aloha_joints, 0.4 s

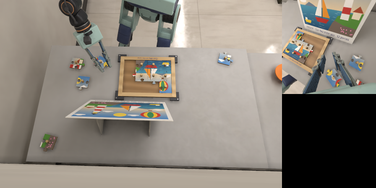R joints 42 32 21 126 -133 -28 -126, 454 -32 109, 27 44 -86, 85 -52 0, 30. Torso joints 390. Base. Camera 788 299 895, -32 -15 -94, -39 92 -1
[0.734, 0.562, 0.361, 2.202, -2.313, -0.481, -2.207, 0.22, 0.390, 0.000, 0.000, 0.000]

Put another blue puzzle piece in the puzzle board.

[0.734, 0.560, 0.363, 2.205, -2.311, -0.478, -2.208, 0.22, 0.390, 0.012, -0.031, 0.000]
